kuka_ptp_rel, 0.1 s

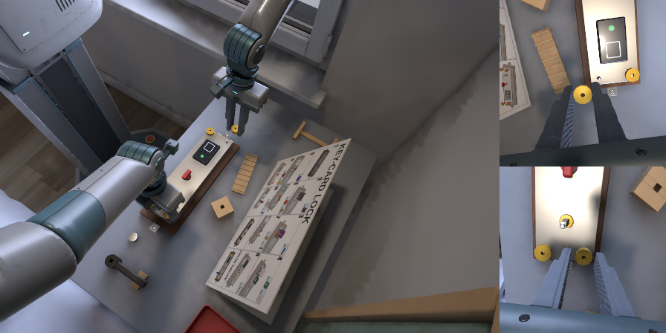R joints 90 25 -132 124 -117 56 -159, 419 -133 92, 0 0 -100, 100 -6 0, 32. L joints 95 35 -127 125 71 -53 6, 451 144 150, 0 -12 -99, -100 -2 0, 23. Torso joints 775. Base. Camera 704 -260 852, -20 41 -89, 85 52 5

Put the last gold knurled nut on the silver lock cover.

R: PTP_REL {A1 0.10, A2 0.01, A3 0.02, A4 0.08, A5 0.08, A6 0.03, A7 0.00}
L: PTP_REL {A1 -2.70, A2 0.23, A3 0.77, A4 -0.65, A5 -2.02, A6 -0.77, A7 0.01}
L: GRIP(13.6)
SET_torso({t1 -0.8})
